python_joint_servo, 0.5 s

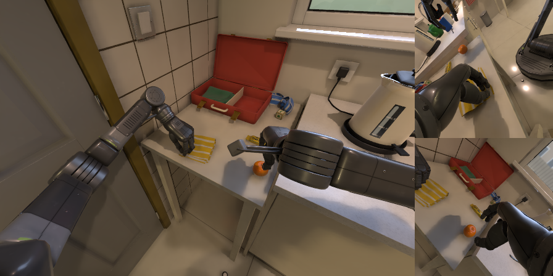R joints 83 30 -72 129 37 -103 80, 455 -58 983, 24 1 -97, 97 5 24, 49, tips 15 15 124, 24 79 125, 6 79 125, -10 40 66, -21 39 60. L joints 64 33 -41 64 93 -101 -82, 531 220 857, -2 -5 -100, 27 96 -5, 3, tips 15 -38 125, 24 -56 126, 6 -56 125, -10 -40 66, -22 -39 59. Torso joints 244. Base. Head 13 38. Camera 119 20 1338, 71 18 -68, 23 -97 -2
right.servo_j([1.441, 0.532, -1.249, 2.253, 0.641, -1.793, 1.391])
right.gripper.move(0.049)
right.move_thumb(0.015, 0.015, 0.124)
right.move_index(0.024, 0.079, 0.125)
right.move_middle(0.006, 0.079, 0.125)
right.move_ring(-0.010, 0.040, 0.066)
right.move_little(-0.021, 0.039, 0.060)
left.servo_j([1.115, 0.569, -0.709, 1.119, 1.624, -1.757, -1.423])
left.gripper.move(0.003)
left.move_thumb(0.015, -0.038, 0.125)
left.move_index(0.024, -0.056, 0.126)
left.move_middle(0.006, -0.056, 0.125)
left.move_ring(-0.010, -0.040, 0.066)
left.move_little(-0.022, -0.039, 0.059)
torso.move(0.244)
base.move(0.000, 0.000, 0.000)
head.move(0.229, 0.663)

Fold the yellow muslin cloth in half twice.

right.gripper.move(0.050)
right.move_thumb(0.015, 0.014, 0.124)
right.move_index(0.024, 0.078, 0.125)
right.move_middle(0.006, 0.078, 0.125)
left.servo_j([1.134, 0.571, -0.702, 1.130, 1.632, -1.777, -1.399])
left.move_thumb(0.015, -0.037, 0.125)
left.move_middle(0.006, -0.056, 0.126)
left.move_little(-0.021, -0.039, 0.059)
head.move(0.228, 0.666)
